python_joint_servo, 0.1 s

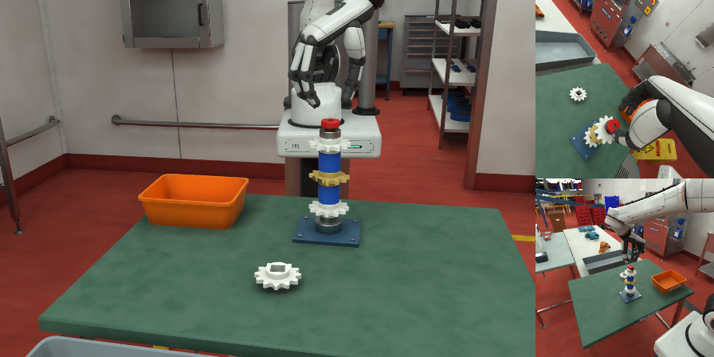R joints -20 4 104 -65 92 76, 560 40 305, 1 0 -100, 30 -95 0, 46, tips 22 33 176, 34 100 178, 9 100 178, -14 57 93, -30 55 85. Torso joints 577. Base. Camera 1603 39 517, -93 -11 -35, -11 99 -2
arm.servo_j([-0.349, 0.070, 1.818, -1.140, 1.601, 1.330])
arm.gripper.move(0.046)
arm.move_thumb(0.022, 0.033, 0.176)
arm.move_index(0.034, 0.100, 0.178)
arm.move_middle(0.009, 0.100, 0.178)
arm.move_ring(-0.014, 0.057, 0.093)
arm.move_little(-0.030, 0.055, 0.085)
torso.move(0.577)
base.move(0.000, 0.000, 0.000)

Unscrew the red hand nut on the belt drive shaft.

arm.servo_j([-0.342, 0.095, 1.806, -1.149, 1.624, 1.360])
arm.move_thumb(0.022, 0.032, 0.177)
arm.move_middle(0.009, 0.099, 0.177)
arm.move_ring(-0.014, 0.057, 0.094)
